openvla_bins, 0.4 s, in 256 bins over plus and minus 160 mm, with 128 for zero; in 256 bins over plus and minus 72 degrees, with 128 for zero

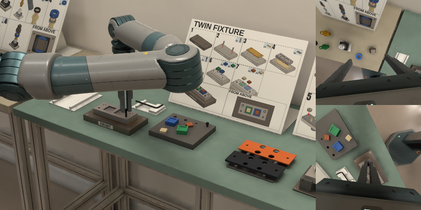R -100 7 1647, 0 90 44, -96 13 -26, 9. L -533 -367 1932, 0 89 45, 98 7 -16, 128. Camera 817, -1 -89 -45

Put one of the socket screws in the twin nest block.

128 141 134 128 128 128 0 128 128 128 128 128 128 255
